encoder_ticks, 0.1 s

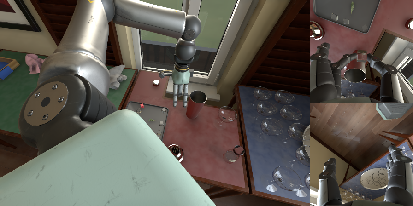R joints -11 123 -1 102 -70 28 20, 424 -540 1083, 0 0 -100, 0 100 0, 126, tips 0 -75 145, 23 74 147, 0 74 147, -23 74 147. L joints 107 61 -117 108 -76 3 9, 481 364 940, 0 0 -100, 59 81 0, 20, tips 0 21 144, 23 -82 144, 0 -17 146, -23 -87 141. Torso joints 763. Base. Head 52 53. Camera 99 58 1481, 37 47 -80, 79 -62 0
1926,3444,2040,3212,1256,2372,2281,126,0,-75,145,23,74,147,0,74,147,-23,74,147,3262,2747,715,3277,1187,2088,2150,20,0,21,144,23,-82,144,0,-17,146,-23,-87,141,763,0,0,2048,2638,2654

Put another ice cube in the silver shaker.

1927,3445,2040,3212,1254,2374,2281,126,0,-75,145,23,74,147,0,74,147,-23,74,147,3276,2630,697,3201,1212,2138,2189,5,0,13,142,23,-80,145,0,-5,141,-23,-88,140,761,0,0,2048,2638,2654
